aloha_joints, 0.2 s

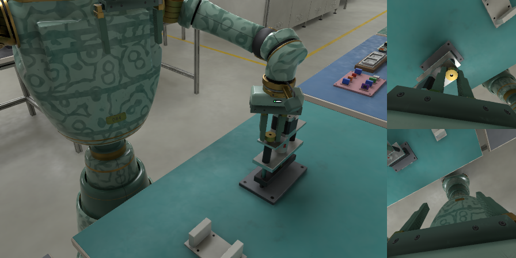R joints 127 9 -82 110 -93 111 -113, 284 23 391, 0 0 -100, 0 -100 0, 110. L joints 67 43 -54 98 123 -138 -121, 496 262 180, 0 1 -100, -63 -78 -1, 25. Torso joints 357. Base. Camera 913 -229 608, -70 45 -55, 54 84 0
[1.171, 0.748, -0.940, 1.705, 2.139, -2.407, -2.117, 0.23, 2.209, 0.161, -1.430, 1.918, -1.630, 1.938, -1.971, 1.00, 0.357, 0.000, 0.000, 0.000]

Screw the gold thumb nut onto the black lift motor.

[1.133, 0.718, -0.878, 1.702, 2.148, -2.478, -2.451, 0.14, 2.207, 0.163, -1.432, 1.919, -1.630, 1.937, -1.971, 1.00, 0.357, 0.000, 0.000, 0.000]
